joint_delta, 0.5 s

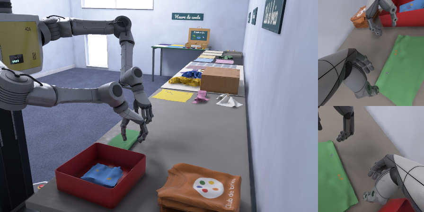R joints 62 31 -78 90 46 -55 48, 683 -6 84, -10 -5 -99, 83 54 -11, 46, tips 14 20 134, 25 82 135, 6 82 135, -12 82 131. L joints 84 55 -123 104 29 -21 81, 637 194 84, -9 5 -99, -83 55 11, 45, tips 14 -20 134, 24 -81 135, 6 -82 135, -12 -82 131. Torso joints 781. Base. Camera 1108 -932 586, -30 90 -33, 95 32 3

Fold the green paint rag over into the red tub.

R519506482500599599299501t500500500i500500500m500500500r500500500 L499512487521439604396499t500500500i500500500m500500500 B500500500
